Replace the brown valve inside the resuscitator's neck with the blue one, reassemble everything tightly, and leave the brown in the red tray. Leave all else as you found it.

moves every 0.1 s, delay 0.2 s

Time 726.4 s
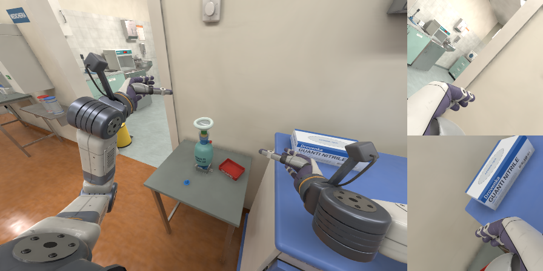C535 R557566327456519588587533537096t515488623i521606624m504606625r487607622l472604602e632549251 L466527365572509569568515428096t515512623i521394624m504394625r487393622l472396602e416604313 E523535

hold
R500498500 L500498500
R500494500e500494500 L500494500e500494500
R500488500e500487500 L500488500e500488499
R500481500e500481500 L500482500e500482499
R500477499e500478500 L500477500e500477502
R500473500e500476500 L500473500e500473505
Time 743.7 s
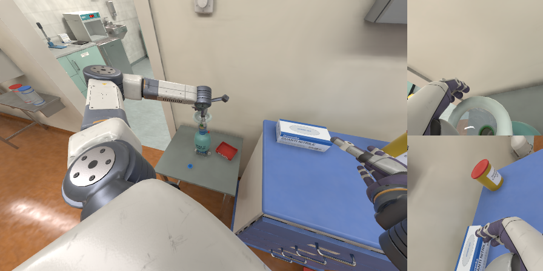C548 R592561300494519598594533499096t515488623i521606624m504606625r487607622l472604602e630543200 L501621396500600499507499400096t515527614i521379614m504379616r487378612l472382591e425550349 E546548

L500500501500540499500
L500500501500538499500t501500500
L500499502500535499500
L499500502500534500500
L499500501500534500500
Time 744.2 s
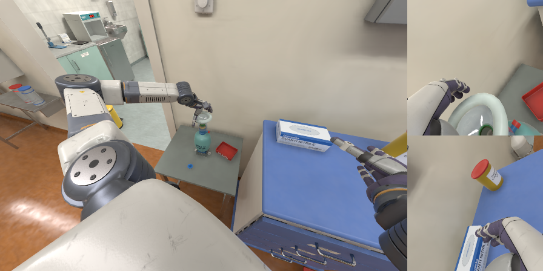C548 R592561300494519598594533499096t515488623i521606624m504606625r487607622l472604602e630543200 L501621395499600500433499426096t514527614i521379615m504379616r487378612l472382591e413551341 E546548

L500500500500535500500
L500500500500535500500
L501500500500539500500e519495514
Re501503499 L501500500500542499500
Re500504500 L501500500500546499500e533495521
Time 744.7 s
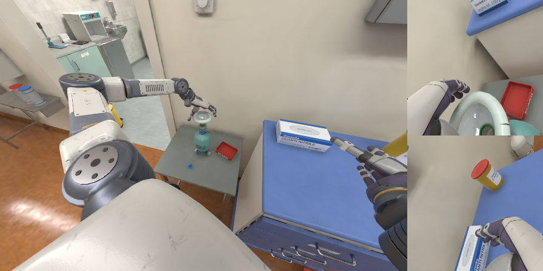C548 R592561300495519598594533499096t515488623i521606624m504606625r487607622l472604602e630543200 L501621396499600500402499478096t515527614i521379615m504379616r487378612l472382591e416551343 E546548

L501500500500551500500
L501498501500555500500
L501501500500555500500e552501522
L501500500500555500500
L500500500500555501500
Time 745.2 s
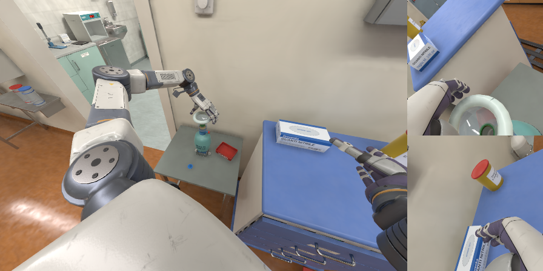C548 R592562300495519598594533499096t515488623i521606624m504606625r487607622l472604602e630545200 L501621396500600500419500559096t515527614i521379615m504379616r487378612l472382591e434551354 E546548

L499501499500555501500e548501510
L500501500500555501500
L500500500500544501500
L500500500501522501500
L499500500501507501500
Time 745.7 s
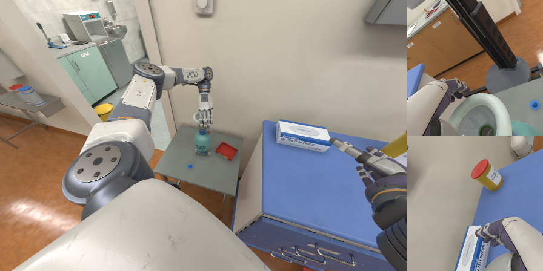C548 R592562300495519598594533499096t515488623i521606624m504606625r487607622l472604602e630545200 L501621396501600500505500600096t515527614i521379615m504379616r487378612l472382591e459551360 E546548

hold
hold
hold
hold
L500500500500499500500t500493505i500513508m500512508r500512508l500511509
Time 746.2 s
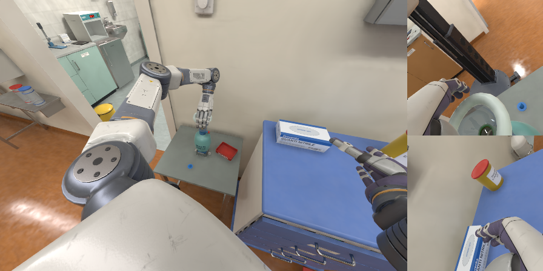C548 R592562300494519598594533499096t515488623i521606624m504606625r487607622l472604602e631545200 L501621396500600500525500597096t515527614i521379615m504379616r487378612l472382591e462551360 E546548

L500500500500498500500t500488507
L499500501500498500500t500489507i500513508m500512508r500513508l500511509
L500500501500498500500t500493504i500513505m500512504r500513504l501510506
L500500500500498500500t500497502i500501500m500512502r500513502l501510506
L500500500500498500500t500498501m500512500r500512500
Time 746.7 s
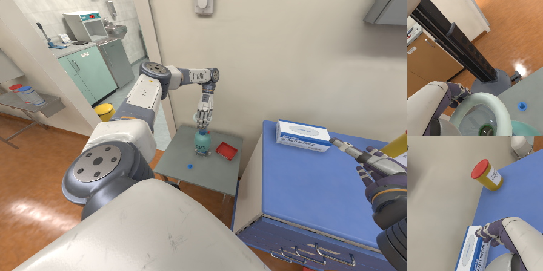C548 R592562300494519598594533499096t515488623i521606624m504606625r487607622l472604602e630545200 L501621396500600500523500597096t515517620i521391622m504390624r487390620l472392600e462551360 E546548

L500501500t501493502i499499500m500499500r500501500l500501501
L500501500500497500500t501483504i499507502m500498500
L500500500500490500500t501475504i499514504m500500501e496498500
L500500500500481500500t500476504i499517505m500504501
L500500500500467500500t501474504i499520505m500508500r500502500l500501501
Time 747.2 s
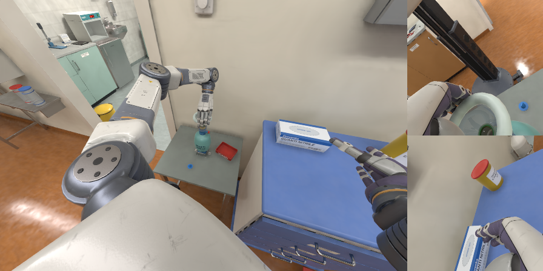C547 R592562300494519598594533499096t515488623i521606624m504606625r487607622l472604602e630545200 L501621396500600500520500598096t515510623i521391623m504399626r487400622l472400605e461551360 E546548

L500500500500454500500i499522506m500507500r500505500l500504502
L499501500500446500500i499524506e454498492
L499501500500444500500t502473504i499523506m500504500l500502501
L499501500500445499500t502472504i499521505m500502500
L500502501500445499500
